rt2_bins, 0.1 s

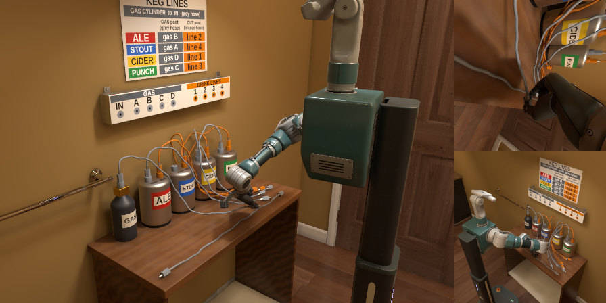R 395 -233 58, -46 -52 -72, 85 -49 -18, 4, tips 14 34 124, 15 62 125, 7 44 62, -10 42 56, -22 41 51. Base. Camera -151 961 727, 46 -83 -32, -87 -49 1

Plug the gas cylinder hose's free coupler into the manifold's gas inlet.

0 130 132 136 137 122 136 255 128 128 128 128 128 128 128 128 128 127 129 128 128 128 128 128 128 128
